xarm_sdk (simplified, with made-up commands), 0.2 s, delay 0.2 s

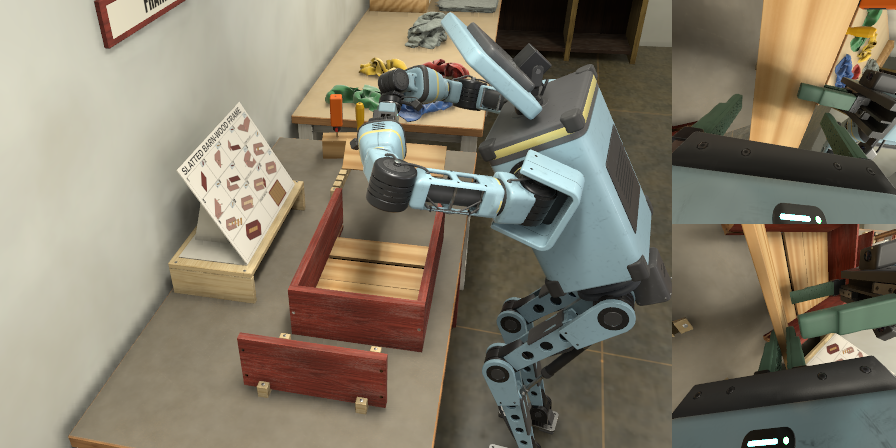R 523 -36 234, -11 70 -71, -12 69 71, 8. L 488 -1 237, 13 -70 -70, 11 -69 71, 110. Base. Camera -59 1610 1117, 35 -76 -55, -92 -39 -3
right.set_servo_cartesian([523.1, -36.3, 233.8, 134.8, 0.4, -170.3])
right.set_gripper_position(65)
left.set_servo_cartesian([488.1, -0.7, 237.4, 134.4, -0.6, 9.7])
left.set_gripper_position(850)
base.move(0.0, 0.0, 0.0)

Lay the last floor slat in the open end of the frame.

right.set_servo_cartesian([523.1, -36.5, 234.1, 134.7, 0.3, -170.3])
right.set_gripper_position(3)
left.set_servo_cartesian([491.5, -19.2, 218.6, 134.3, -0.1, 9.7])
base.move(0.0, -0.1, 0.0)
